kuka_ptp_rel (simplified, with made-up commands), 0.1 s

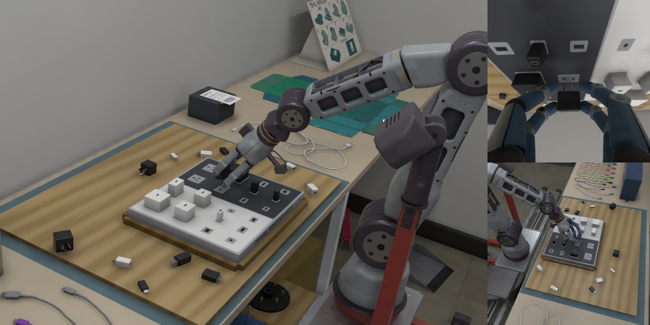R joints -10 -17 141 -15 23 -68, 707 42 97, 57 0 -82, 0 100 0, 31, tips 18 -24 146, 18 23 147, -18 25 147, -18 -25 146. Torso joints 243. Base. Camera 108 1214 789, 39 -81 -45, -87 -48 11

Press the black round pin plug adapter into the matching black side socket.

PTP_REL {A1 -0.19, A2 0.25, A3 0.36, A4 -1.24, A5 -0.52, A6 1.24}
GRIP(31.3)
SET_ring({ring_x 0.0, ring_y 1.3, ring_z 0.3})
